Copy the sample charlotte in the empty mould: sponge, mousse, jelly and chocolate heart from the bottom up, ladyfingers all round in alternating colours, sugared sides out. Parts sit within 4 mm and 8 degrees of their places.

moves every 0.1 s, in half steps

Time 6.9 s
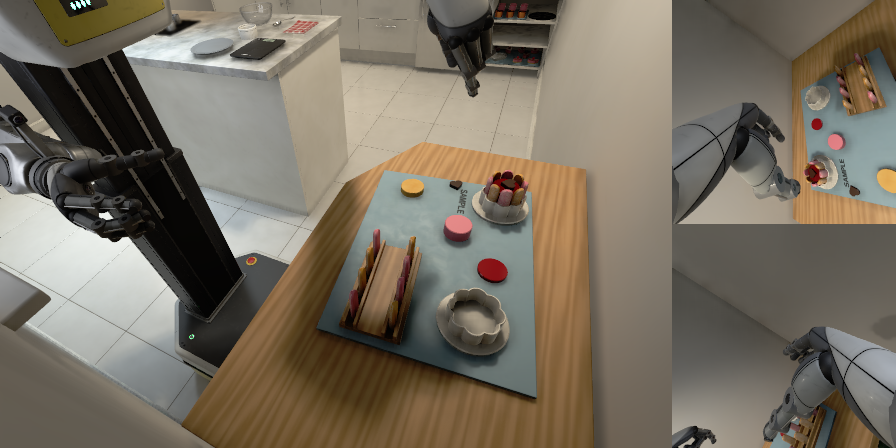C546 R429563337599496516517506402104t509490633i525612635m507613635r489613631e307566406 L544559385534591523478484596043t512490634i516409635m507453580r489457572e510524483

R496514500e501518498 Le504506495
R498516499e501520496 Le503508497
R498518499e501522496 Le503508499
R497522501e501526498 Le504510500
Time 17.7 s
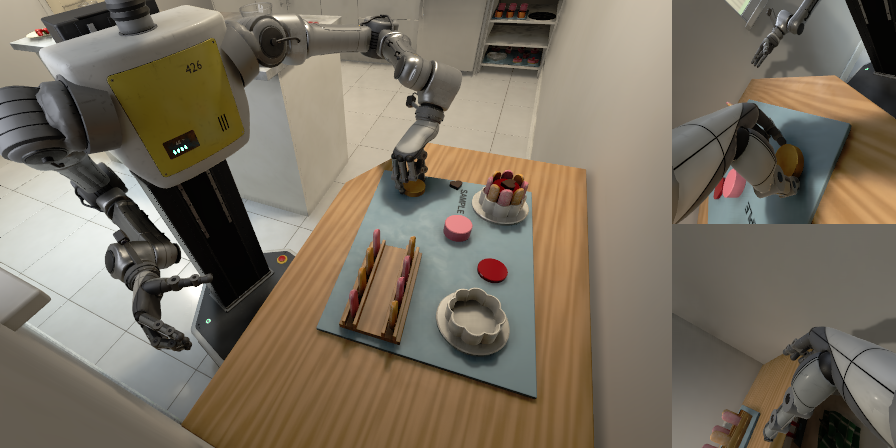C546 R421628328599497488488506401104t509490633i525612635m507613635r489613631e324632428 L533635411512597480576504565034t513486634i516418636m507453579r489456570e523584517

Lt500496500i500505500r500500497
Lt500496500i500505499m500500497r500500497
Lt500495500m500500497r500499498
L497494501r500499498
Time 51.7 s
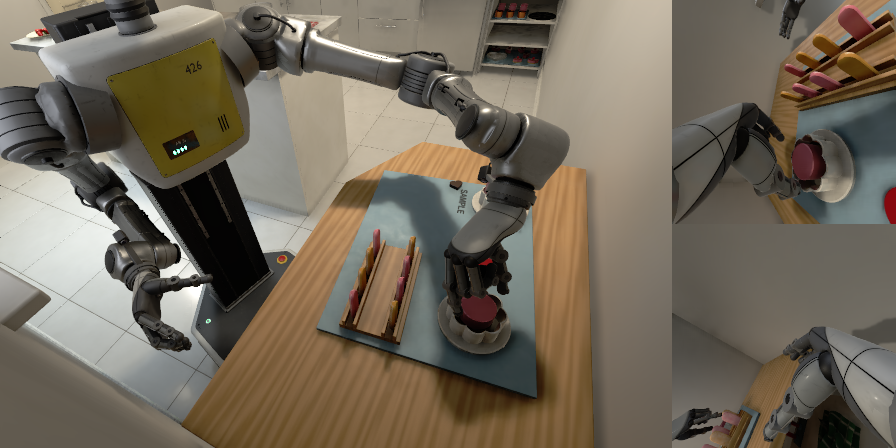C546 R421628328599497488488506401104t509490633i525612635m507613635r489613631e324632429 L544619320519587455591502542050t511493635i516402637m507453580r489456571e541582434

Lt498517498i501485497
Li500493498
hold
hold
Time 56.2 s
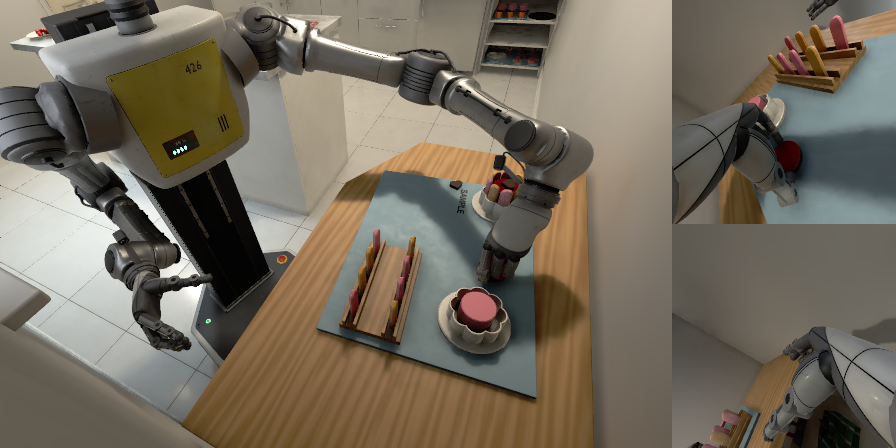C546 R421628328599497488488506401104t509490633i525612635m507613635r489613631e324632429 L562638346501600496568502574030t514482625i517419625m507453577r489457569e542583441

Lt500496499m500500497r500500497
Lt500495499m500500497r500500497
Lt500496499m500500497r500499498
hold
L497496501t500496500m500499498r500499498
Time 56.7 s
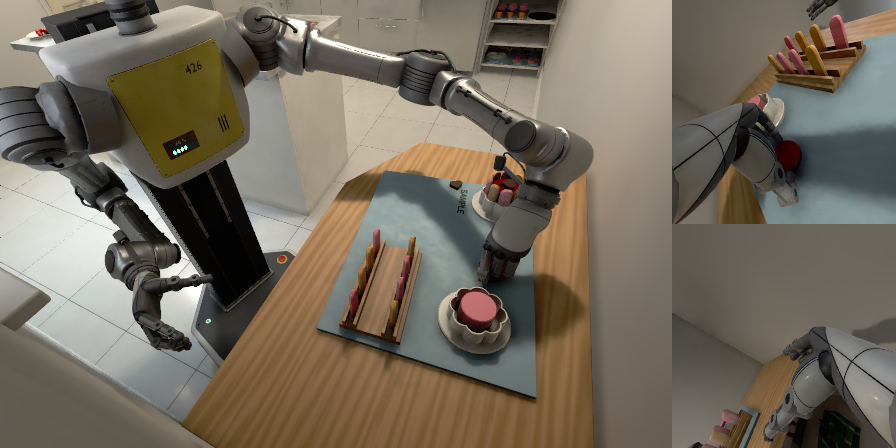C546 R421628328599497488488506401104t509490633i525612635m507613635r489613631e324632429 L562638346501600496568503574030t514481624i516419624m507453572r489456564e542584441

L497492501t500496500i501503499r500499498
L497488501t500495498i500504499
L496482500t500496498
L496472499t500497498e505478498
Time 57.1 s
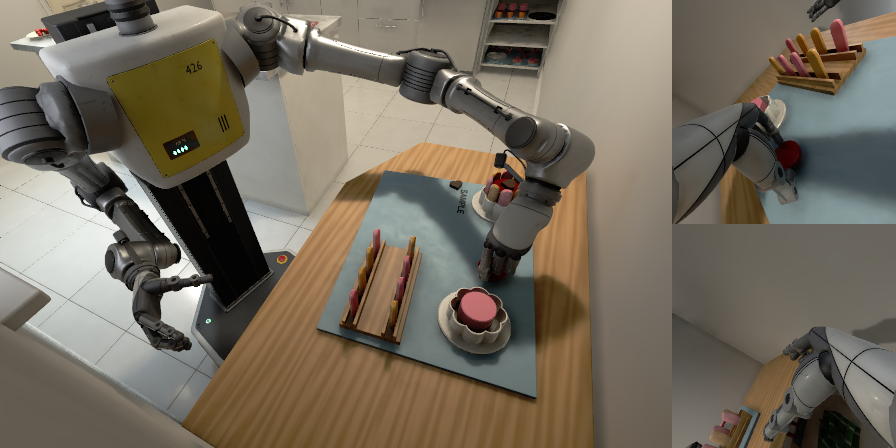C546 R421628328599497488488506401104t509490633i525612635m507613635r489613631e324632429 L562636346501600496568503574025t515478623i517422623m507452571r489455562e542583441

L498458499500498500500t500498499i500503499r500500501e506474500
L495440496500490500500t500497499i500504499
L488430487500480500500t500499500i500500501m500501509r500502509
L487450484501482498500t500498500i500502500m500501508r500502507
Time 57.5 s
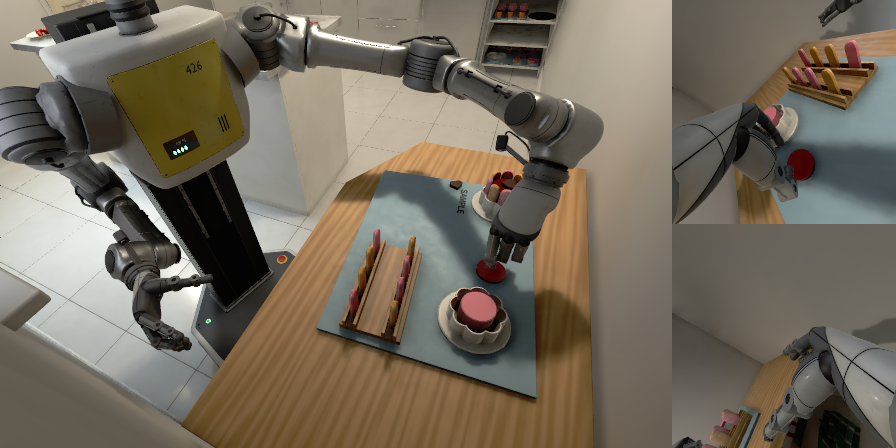C546 R421628328599497488488506401104t509490633i525612635m507613635r489613631e324632429 L561625344501600496562502579020t516475622i517425623m507453573r489456565e544577443

Lt500500501i500498501m500500506r500501506
Li500499500m500500502
hold
L498502499500494500500t499503500i499497500m500500501
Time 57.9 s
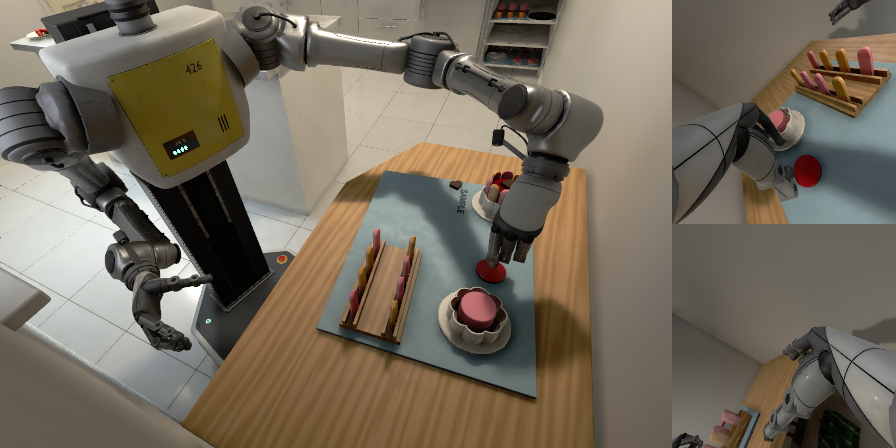C546 R421628328599497488488506401104t509490633i525612635m507613635r489613631e324632429 L561623343502600496559502581021t515475623i517424624m507453580r489457571e544576443

L496508499500484500500t499506500i499493500
L494514498500474500500t498509504i499491504
L496514499500466500500t498510505i500491506
L496514499498462499500t499506504i500494505
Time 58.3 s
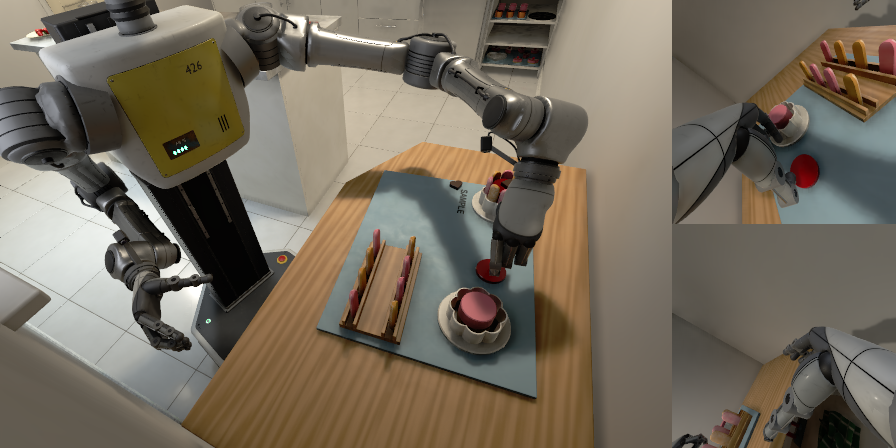C546 R421628328599497488488506401104t509490633i525612635m507613635r489613631e324632429 L560625343502600497543502590035t514484626i516413628m507453580r489457571e544577447

L496514499498462499500t499504501
L494512498498462499500t500503501
L496514499500462500500t500501500
L496514499500462500500t500500501
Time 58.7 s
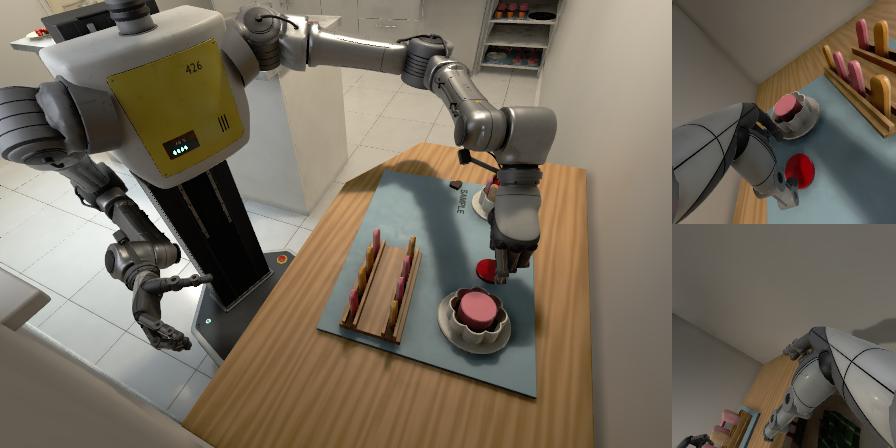C546 R421628328599497488488506401104t509490633i525612635m507613635r489613631e324632429 L560629342503600497516502599040t513488628i516411630m507453580r489457571e544580453

L496514499500462500500
L496514499498462499500
L496512499498462499500
L498514499500466500500
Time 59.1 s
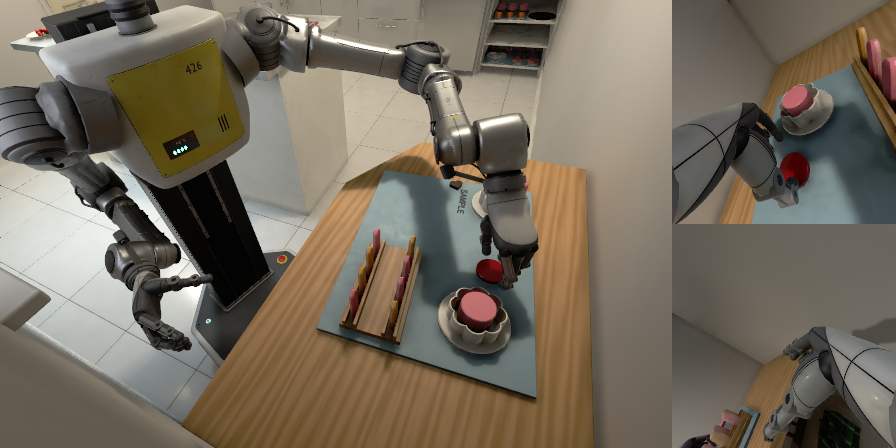C546 R421628328599497488488506401104t509490633i525612635m507613635r489613631e324632429 L560632342504600498487502599040t513488629i516411630m507453580r489457571e543584455

L498516499500472500500
L497514501500482500500
L496504500501492498500
hold
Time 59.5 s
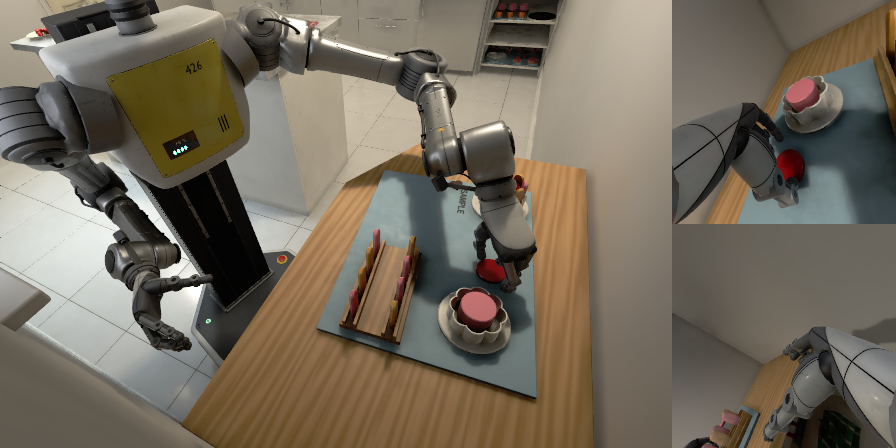C546 R421628328599497488488506401104t509490633i525612635m507613635r489613631e324632429 L560635342504600499473502596040t513488629i516411630m507453580r489457571e542588455

L498498499
hold
hold
hold
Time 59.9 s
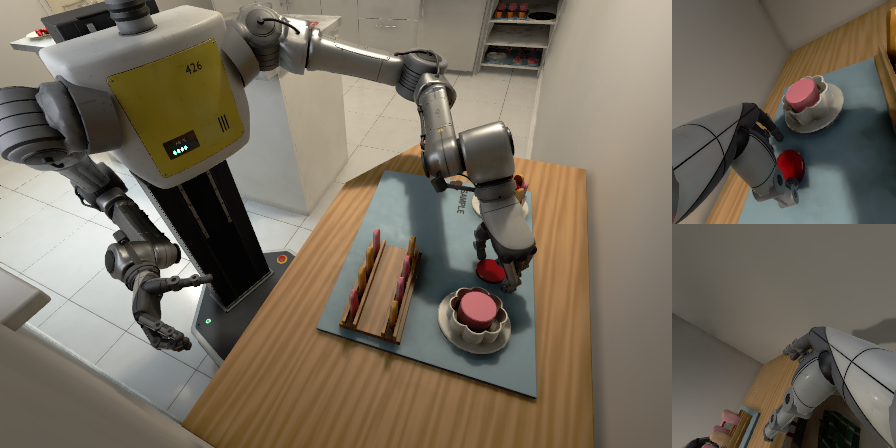C546 R421628328599497488488506401104t509490633i525612635m507613635r489613631e324632429 L560635342504600499472502596040t513488629i516411630m507453580r489457571e542588454

L497480501500502500500
L497462503500506500500
L501462509498518499500
L503478514500530500500
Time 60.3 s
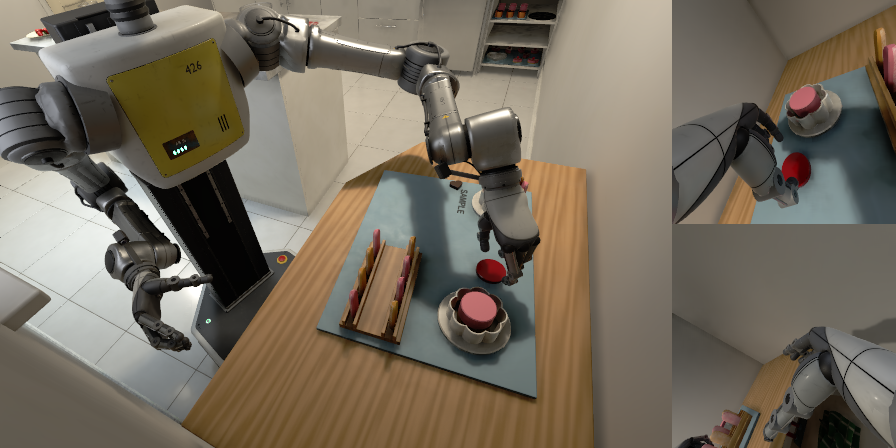C546 R421628328599497488488506401104t509490633i525612635m507613635r489613631e324632429 L560630343504600498479503598040t513488629i516411630m507453580r489457571e543584456

L504498517500534500500e507474511
L502514511499534502500
L502526507499526502500
L499530504500516500500
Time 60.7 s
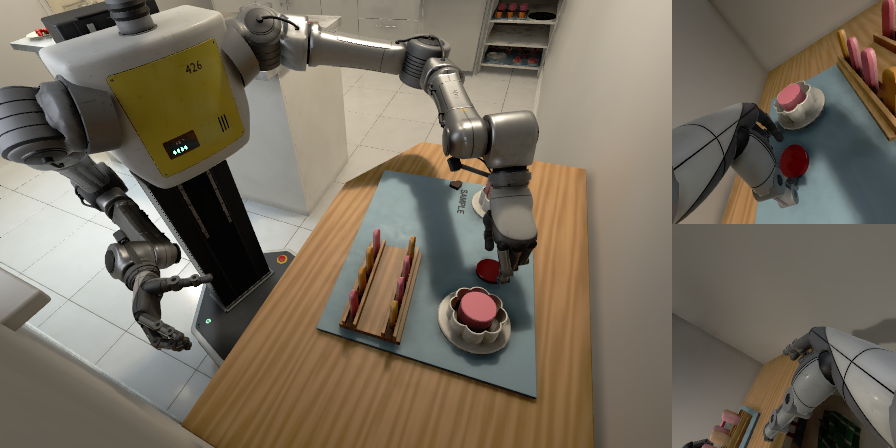C546 R421628328599497488488506401104t509490633i525612635m507613635r489613631e324632429 L561633345503600497504503600040t513488629i516411630m507453580r489457571e544581457

L497520501
hold
L496498500500500500500
hold
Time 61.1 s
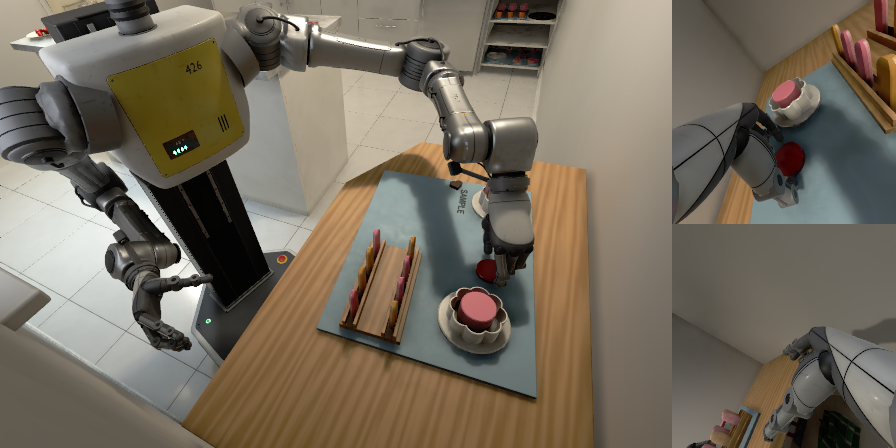C546 R421628328599497488488506401104t509490633i525612635m507613635r489613631e324632429 L561635345503600497505503600040t513488629i516411630m507453580r489457571e544582457

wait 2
Lt500498500i500502500
L497500501t500494499i500506499m500500498r500500498
L497504501t500499499i500501500m500501500r500499500
L496508500t500497500i500503500m500500499r500500499
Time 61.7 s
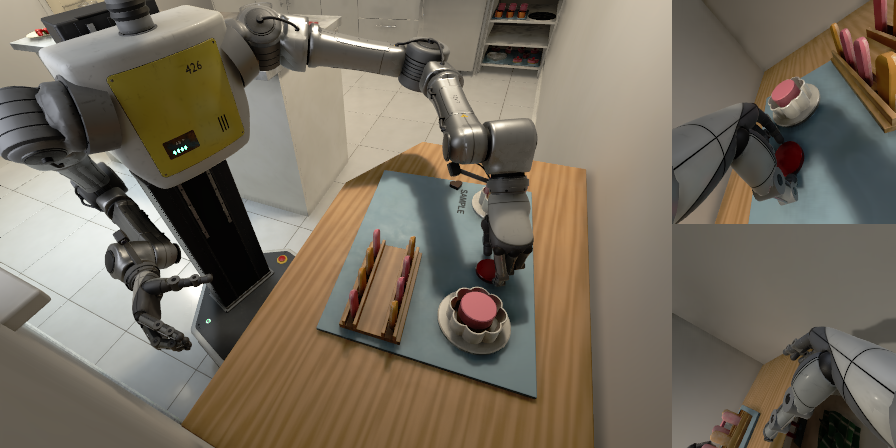C546 R421628328599497488488506401104t509490633i525612635m507613635r489613631e324632429 L561636345503600497505503600034t513484628i516415629m507453579r489456570e544583457

L496506500t500494499i501505499m500500497r500500497
L498504499t500501499i500499499m500500501r500500501
L498504499t500501497i500498498r500500502
L497504501t500501500i500499500m500500501r500500501
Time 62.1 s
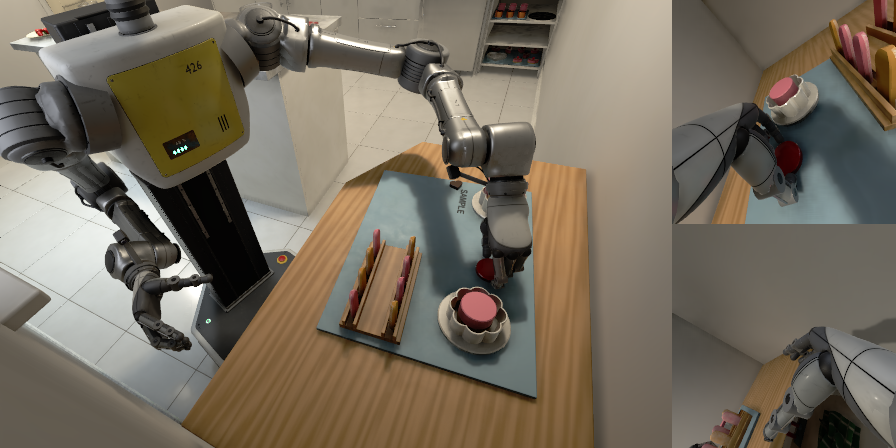C546 R421628328599497488488506401104t509490633i525612635m507613635r489613631e324632429 L561637345503600497505503600033t514484627i516415628m507453580r489456571e543583457

L497504501t500495499i500505499m500500497r500500497
L497504501t500494500i500506499
Lt500494499m500500496r500500497
Lt500495499i501504499m500500497r500500497
Lt500495499i501504499m500500497r500500497
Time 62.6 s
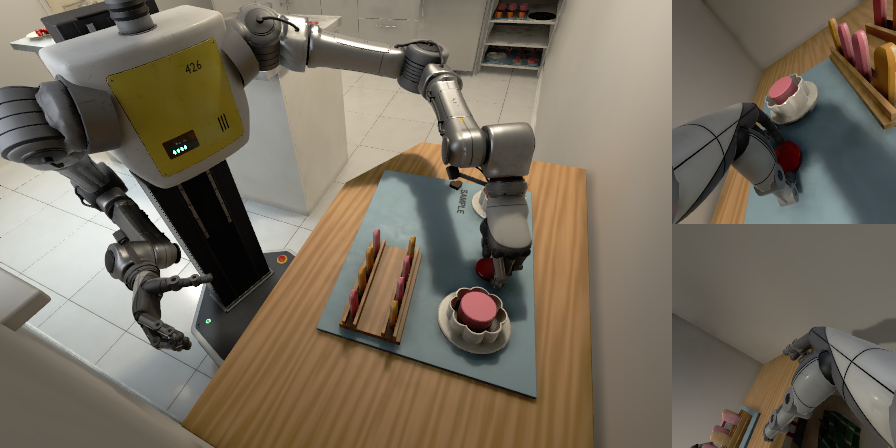C546 R421628328599497488488506401104t509490633i525612635m507613635r489613631e324632429 L561638346503600497505502600031t514482625i517418627m507453575r489456566e543584457

L496504499t500494499m500500497r500500497
Lt500494499m500500497r500499497
Lt500494499i500504498m500500497r500499497
Lt500495499m500500497
Lt500495500m500499497r500499498
Lt500494500
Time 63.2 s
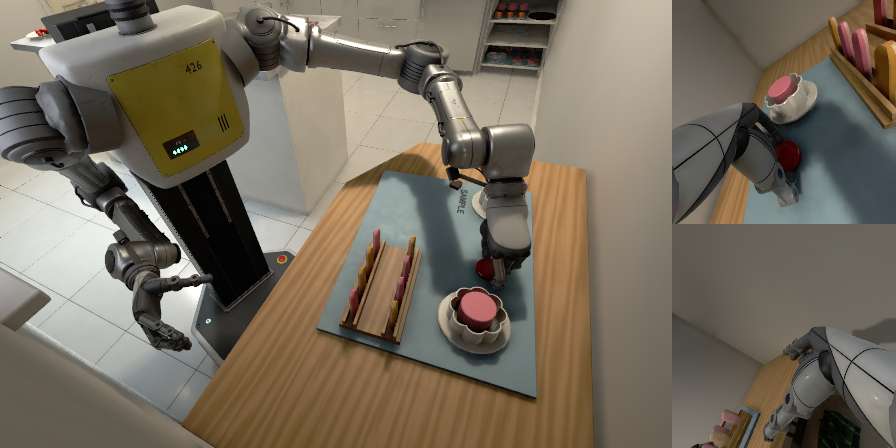C546 R421628328599497488488506401104t509490633i525612635m507613635r489613631e324632429 L561638345503600497505502600030t514481624i516418626m507452569r489455561e543584457

Lt500494499i501504499m500499498r500499499
Lt500495499m500499499r500499499
L498498499500500500500t499496499i500503499
L497492501t499497500m500500501r500500501
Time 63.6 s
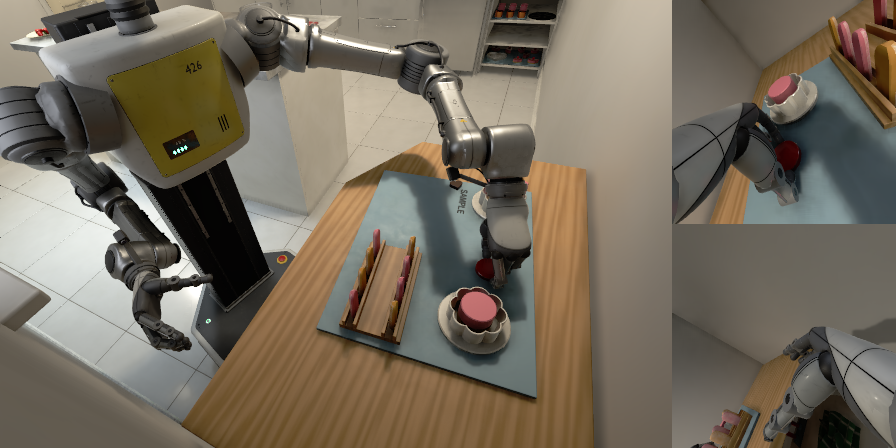C546 R421628328599497488488506401104t509490633i525612635m507613635r489613631e324632429 L561638345503600498505502600029t514481624i516418626m507451568r489454560e543584457

L497486501t499498500i500502499m500500502
L497482501t499498499r500500502
L498472499t499498499m500501502
L496458499500502500500t499498499r500501501
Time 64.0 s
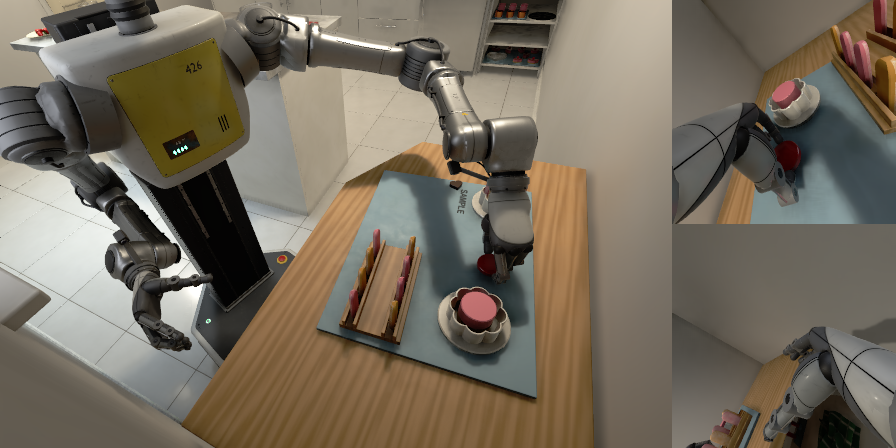C546 R421628328599497488488506401104t509490633i525612635m507613635r489613631e324632429 L561634345503600497506502600029t514481624i516418625m507452570r489454562e544582457

L493440495500506500500t499498499m500500502r500501501
L490430488500512500500t499498499r500501501
L478434468500516500500t499498500m500500501r500500501
L466446447502520501500t499498500
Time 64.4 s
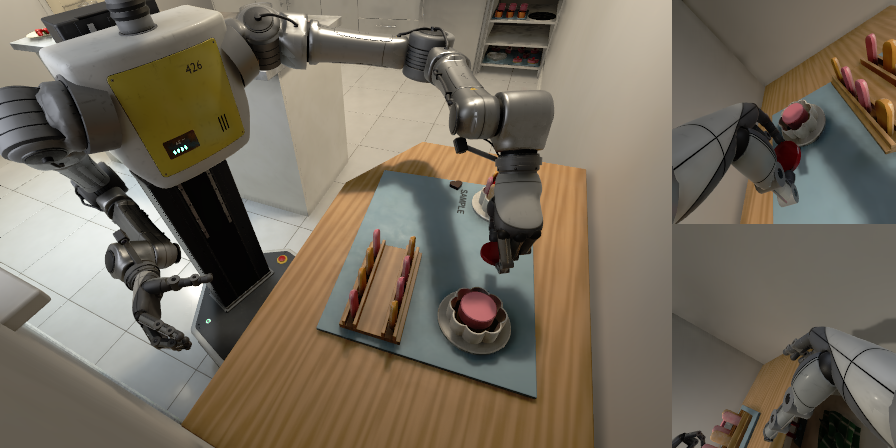C546 R421628328599497488488506401104t509490633i525612635m507613635r489613631e324632429 L558620341503600497515503599030t514481623i516418625m507452572r489455563e545576453

L456466430502520501500t499498500
L448484421500518500500t499497499e490492419
L450496424500514500500t499497499m500500501e486494424
L456498434499512497500t499498500r500500501
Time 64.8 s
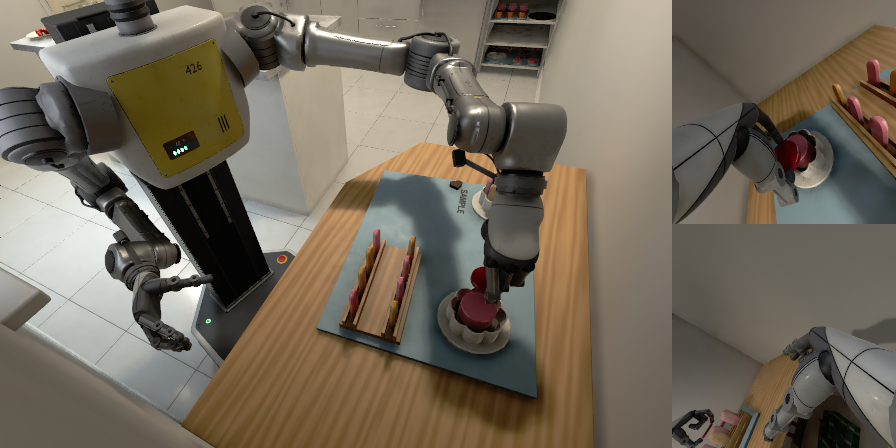C546 R421628328599497487488506401104t509490633i525612635m507613635r489613631e324632429 L548617324502600497528502596029t514481623i516418625m507452572r489455564e543573437

L469508456499508497500t499498500
L483516477500504500500t499498500
L493512491t499498500
L498502499498502499500t499498500
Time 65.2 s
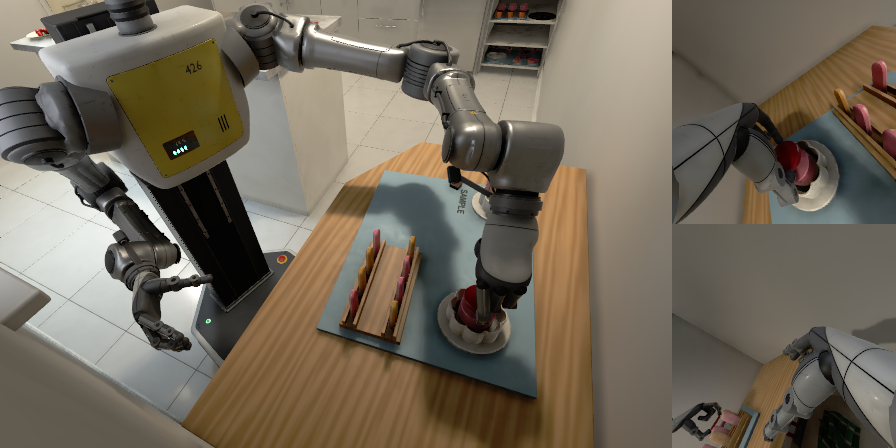C546 R421628328599497488488506401104t509490633i525612635m507613635r489613631e324632429 L545620319502600498531502595029t514481624i516418625m507452573r489455564e541575430

L499498502t499498500
Lt499498499
Lt499498499
Lt499498499i501502499
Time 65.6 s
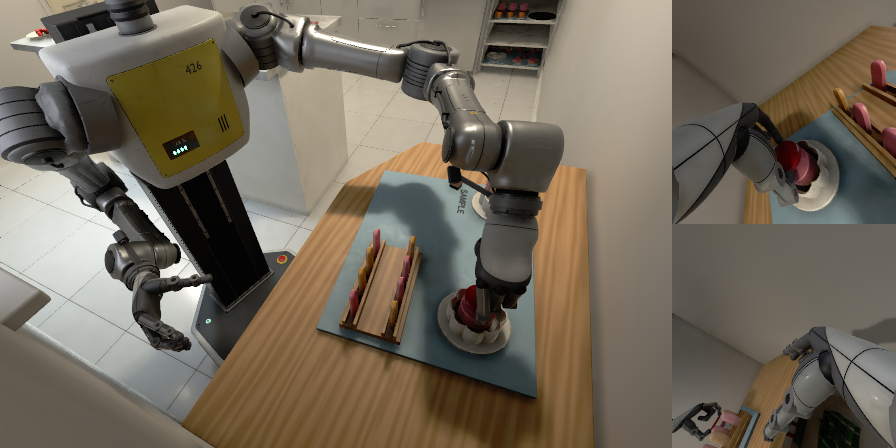C546 R421628328599497488488506401104t509490633i525612635m507613635r489613631e324632429 L545620319503600497531502595029t514481623i516418625m507452573r489455564e541575430

Lt498498500
Lt498498500
Lt498498499
Lt498497499
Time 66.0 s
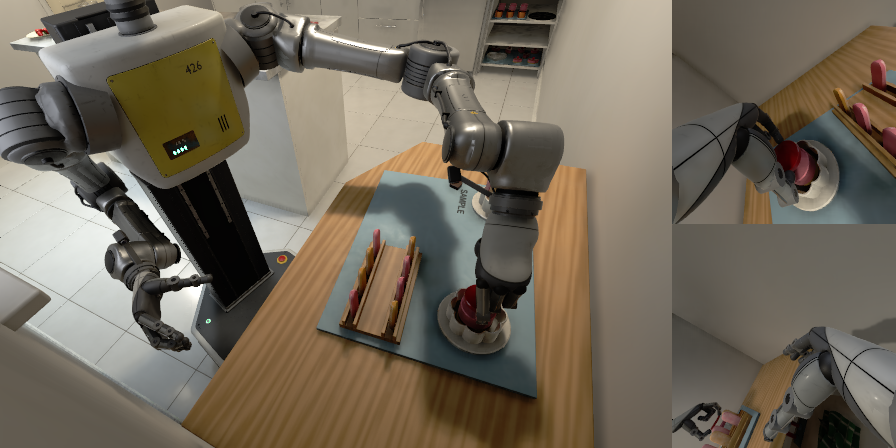C546 R421628328599497488488506401104t509490633i525612635m507613635r489613631e324632429 L545620319503600497531502595029t514481623i517419625m507452573r489455564e541575430

Lt498497499
L499498504t498497500
Lt498498500
Lt498498500
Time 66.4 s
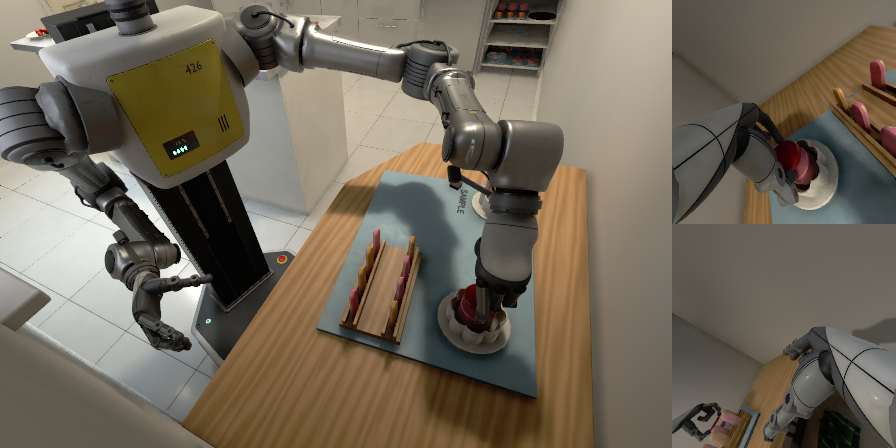C546 R421628328599497488488506401104t509490633i525612635m507613635r489613631e324632429 L545620319503600497531502595029t514481623i517418625m507452573r489455564e541575430

Lt498498499
Lt498497499
L497502501499498502500t498497499
L499512504500498504500t498498500i500502499
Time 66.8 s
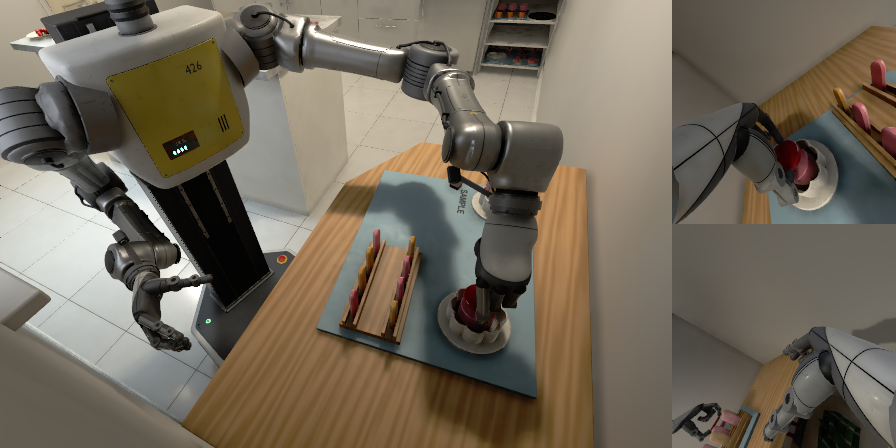C546 R421628328599497488488506401104t509490633i525612635m507613635r489613631e324632429 L545621320502600497531503595029t515480623i517418625m507452573r489455564e541575430

L499518504t498498500
L499518502t498498500
L497510501t498497499
L497502501t498496499i500503499
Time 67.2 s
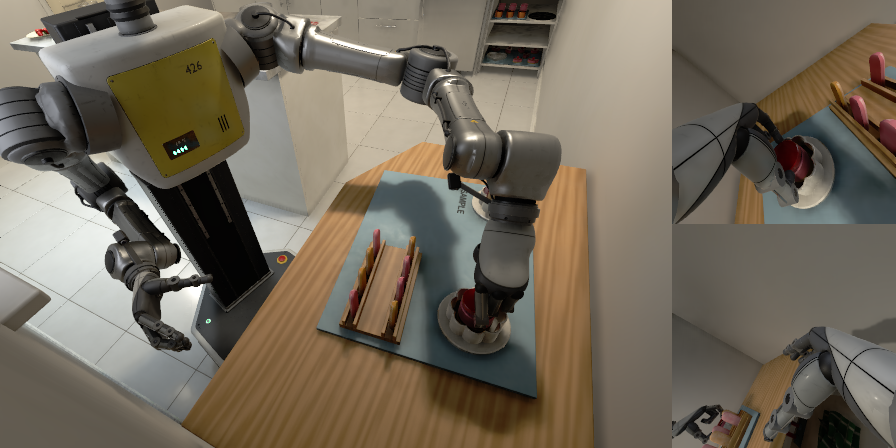C546 R421628328599497488488506401104t509490633i525612635m507613635r489613631e324632429 L545624320501600497531503595029t515481623i517419624m507452573r489455564e541578431

Lt498496499
Lt498496499
Lt498496499
Lt499498500i500502500
Lt500500501i501500500
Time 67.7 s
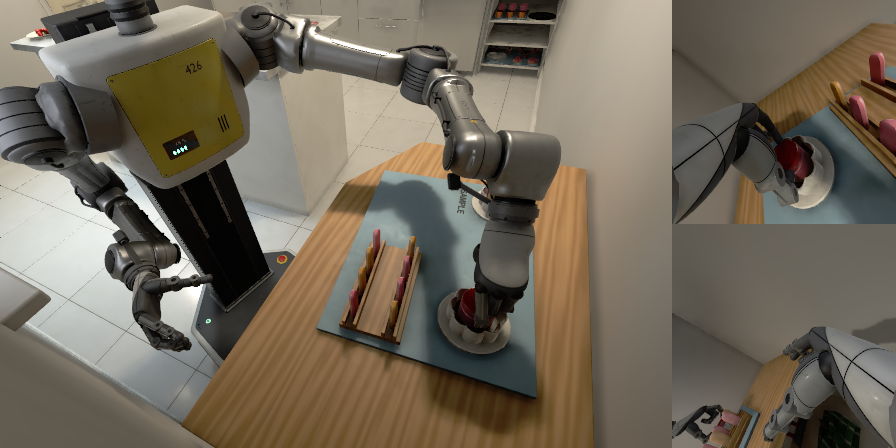C546 R421628328599497488488506401104t509490633i525612635m507613635r489613631e324632429 L545624320501600497531503595028t515480622i517419624m507452573r489455564e541578431

L497494501t500501501i500499500
Lt500501501
L497492501t500501501i500499500
L497492501t499503503i499496503m500500502r500501501
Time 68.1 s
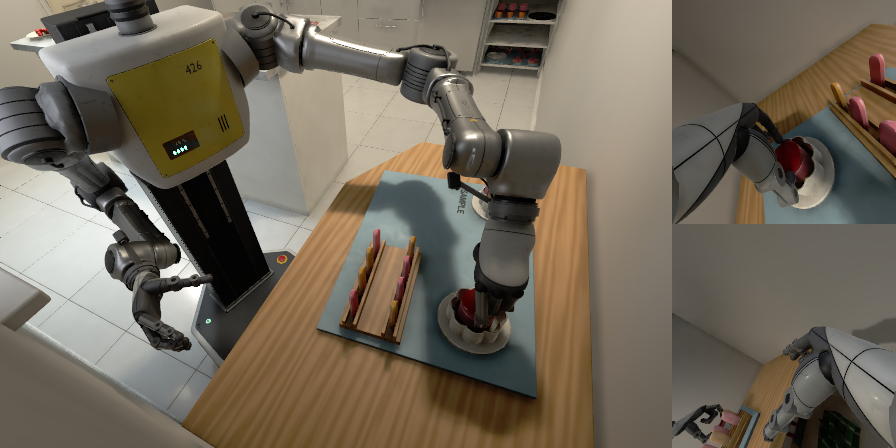C546 R421628328599497488488506401104t509490633i525612635m507613635r489613631e324632429 L545624320501600497530503595031t514482624i517418624m507452573r489455564e541577431

L497484501t499503502i499495504m500501504r500501504
L497472501m500501505r500501505
L497464501t499501501i500499501m500500505r500501504
L497464501t500501501r500501503
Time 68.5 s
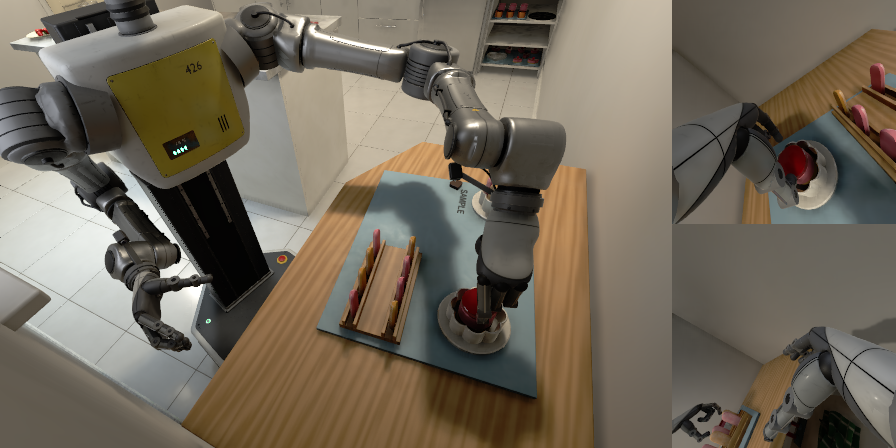C546 R421628328599497488488506401104t509490633i525612635m507613635r489613631e324632429 L545619320501600497530503595035t514485626i516413628m507453578r489456569e541575431

L498474499
L498486499m500500501r500500501
hold
hold
hold
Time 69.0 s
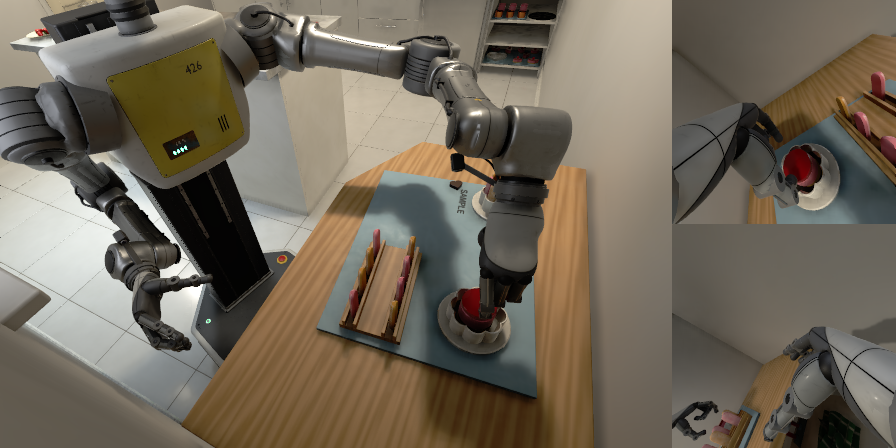C546 R421628328599497488488506401104t509490633i525612635m507613635r489613631e324632429 L545615320501600497530503595036t513485627i516413628m507453580r489457571e541573430

hold
Lt500501500i500499501
Lt499505504i500493505
Lt497514507i500484507
Lt496520506i500480505
Lt497518502i501485501
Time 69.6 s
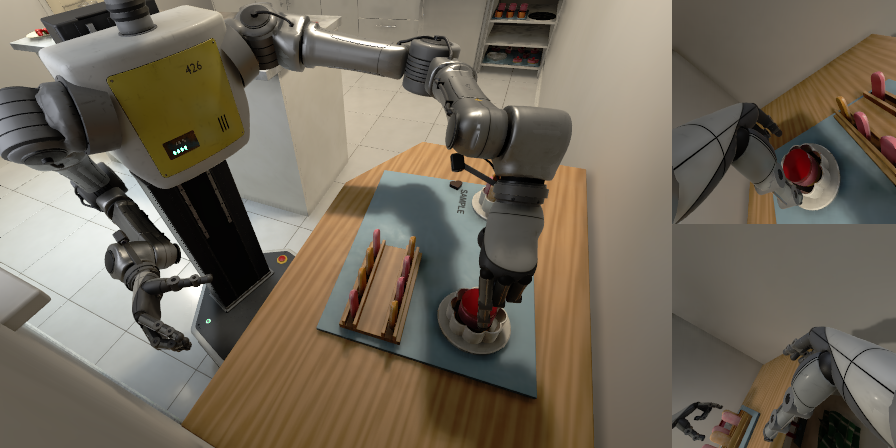C546 R421628328599497488488506401104t509490633i525612635m507613635r489613631e324632429 L545615320501600497530503595065t510504634i516391635m507453580r489457571e541573430

hold
hold
hold
hold
L499478504499494497500t501495501i500503501
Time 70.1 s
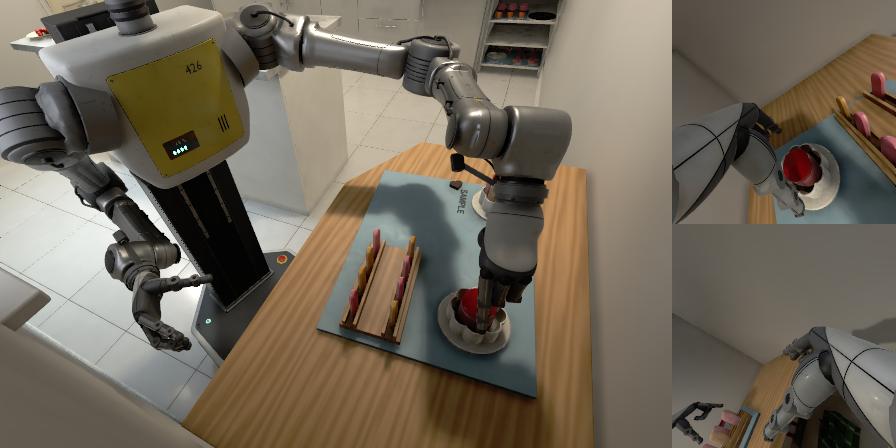C546 R421628328599497488488506401104t509490633i525612635m507613635r489613631e324632429 L545615320501600497530503595073t509510633i517388635m507453580r489457571e541573430

L500460513500488496500t501491501i499507501
L502454539498480493500t502489501i500510501
L509462567498474489500t502490500i500510500
L513476590498472489500t501491500i500509500
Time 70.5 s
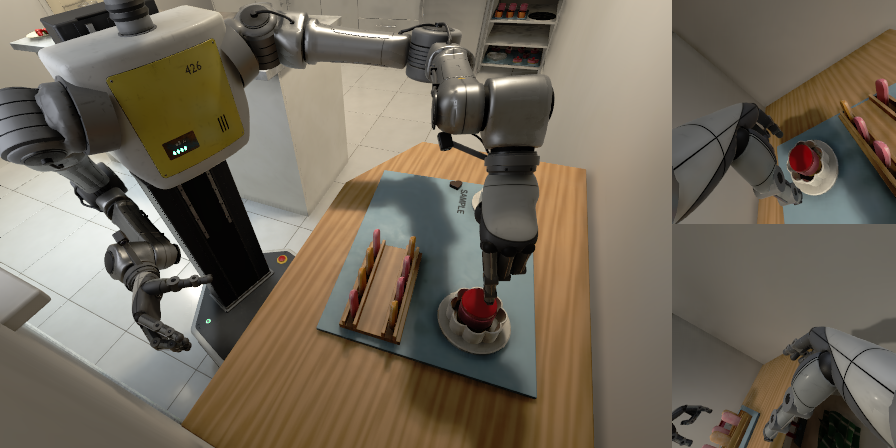C546 R421628328599496488488506401104t509490633i525612635m507613635r489613631e323632429 L547607328507600496517502599055t511497634i516400636m507453580r489457571e544569441

L513492601500472489500t502491500i500510500
L515500604500472489500t502491500i500510500e507490601
L515500602502472490500t501491500i500510500
L513498601502472490500t502491500i500510500
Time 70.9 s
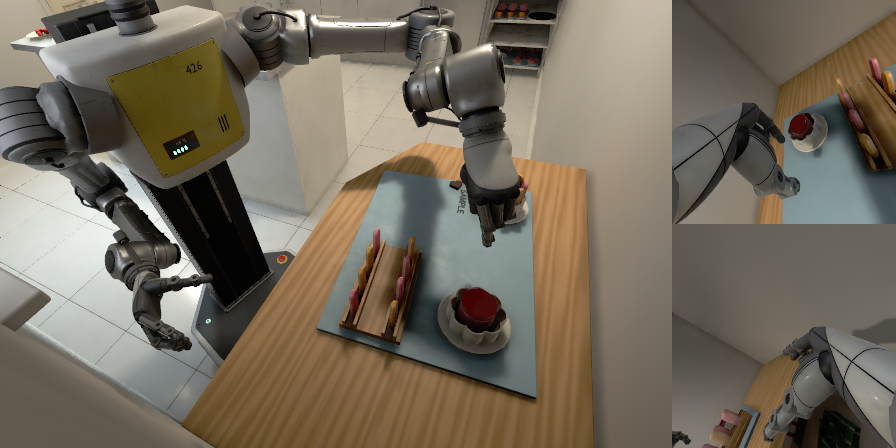C546 R421628328599497488488506401104t509490633i525612635m507613635r489613631e323632428 L550606350516599498495503600037t513486634i516413636m507453580r489457571e546567463

L515500602504472489500t501491500i500505500
L515500604504472489500i500505500
L515500604504472489500t499502499i500505499
L515500602506472489500t500497499i501511498m500500498r500500498
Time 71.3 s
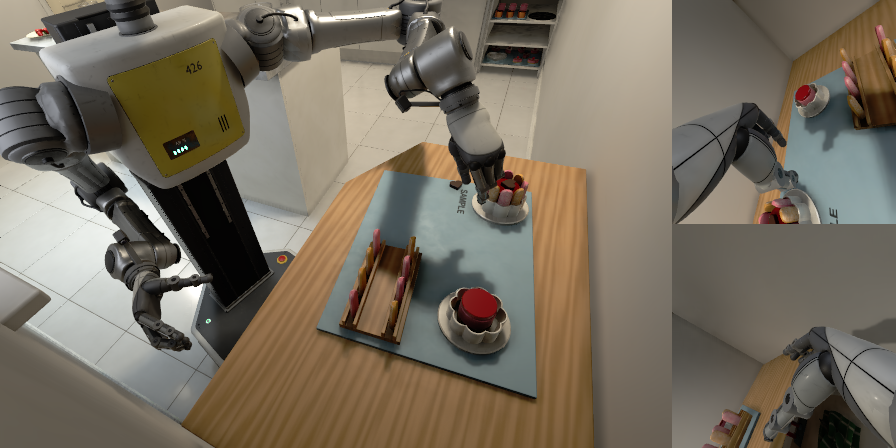C546 R421628328599497488488506401104t509490633i525612635m507613635r489613631e323632428 L553606370523597503477503597026t514478634i516419636m507453580r489457571e543564483

L516500600506472489500t500499500i500501500m499500500r500499500
L518500601506470489500t500497500i500502500m500500501
L518504601508470490500t500500501i499496501r500500501
L514516595508470490500
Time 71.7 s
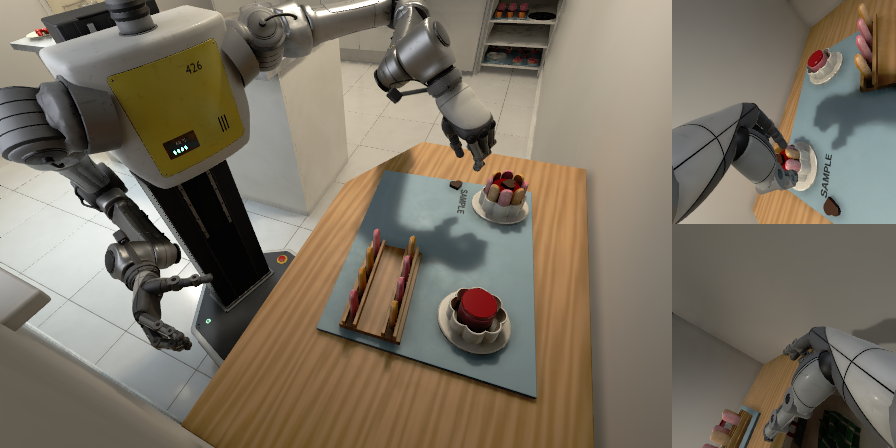C546 R421628328599497488488506401104t509490633i525612635m507613635r489613631e323632428 L558607395530595513454502589023t514477634i517424635m507453580r489456571e537559500

L512534581508468490500
L509558555511468489500e500522506
L508580531512468490500
L502588511510472491500
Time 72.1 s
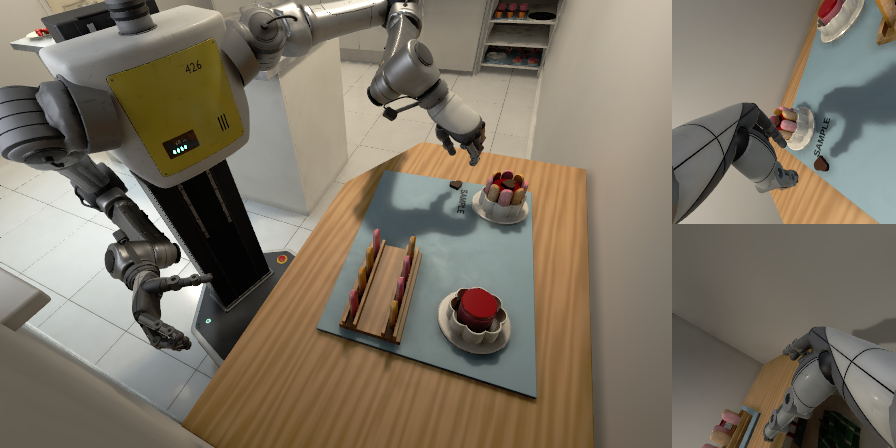C546 R421628328599497488488506401104t509490633i525612635m507613635r489613631e323632428 L560618408532591526435502576024t514478635i516421636m507453580r489456571e535563503

L499584502508476495500
L496566499506482496500
L496546499504490495500
L496522499503496497500
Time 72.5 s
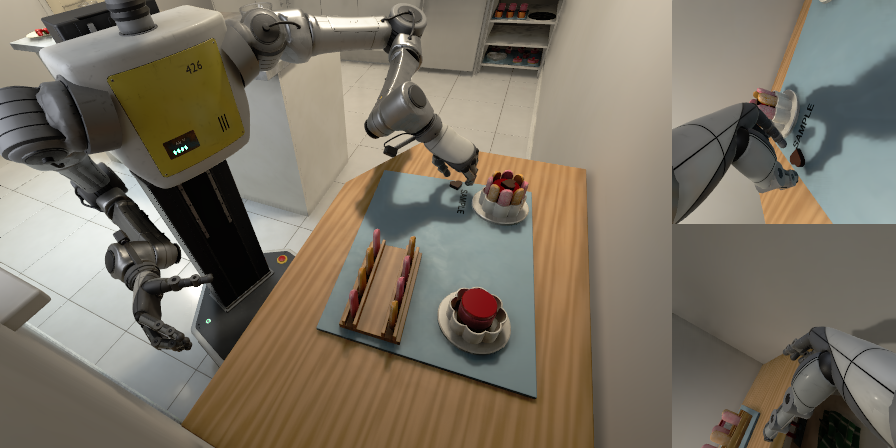C546 R421628328599497488488506401104t509490633i525612635m507613635r489613631e323632428 L560632409531589533426501567024t514478635i516421636m507453580r489456571e537576496

hold
hold
L498498499
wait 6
L498498499
hold
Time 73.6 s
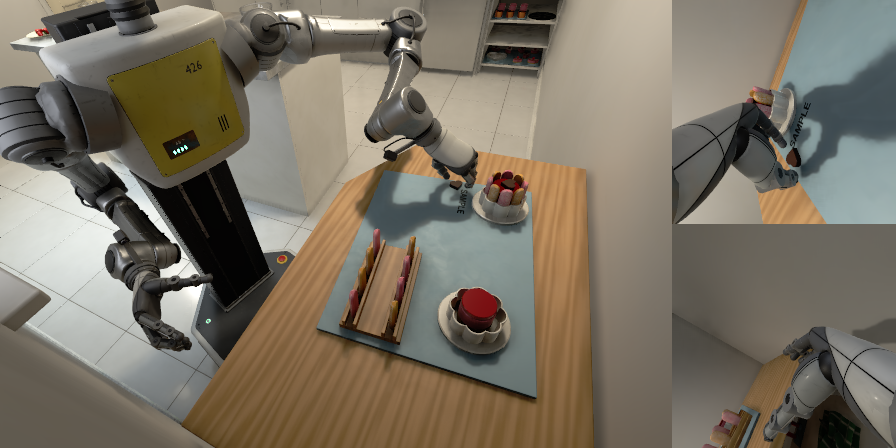C546 R421628328599497488488506401104t509490633i525612635m507613635r489613631e324632428 L560634409532588535425501566024t514478635i516421636m507453580r489456571e537577495

hold
L497506497500498500500t500497500i500502500
L495512496t501496500i500503500
L496508499t501493500i500506500
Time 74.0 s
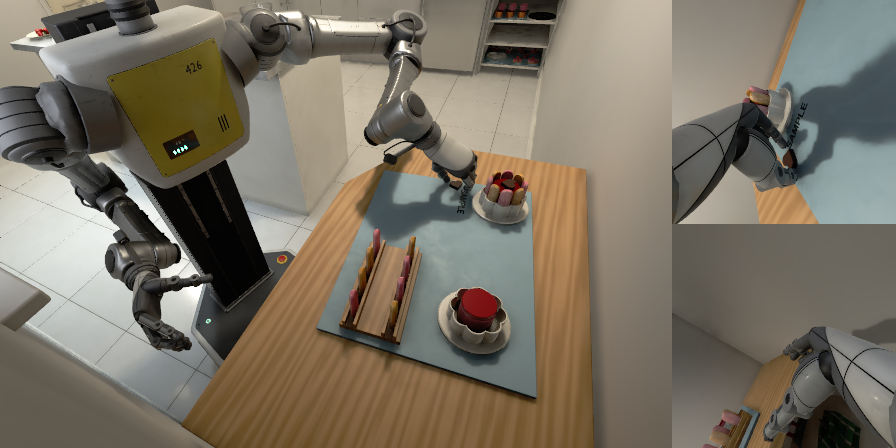C546 R421628328599497488488506401104t509490633i525612635m507613635r489613631e324632428 L560635408531588535424501566021t514475635i516423636m507453580r489456571e537579495

L496502499t501494500i500506500
Lt501494500i500507500
Lt501495500i500507500
Lt501494499i501507499
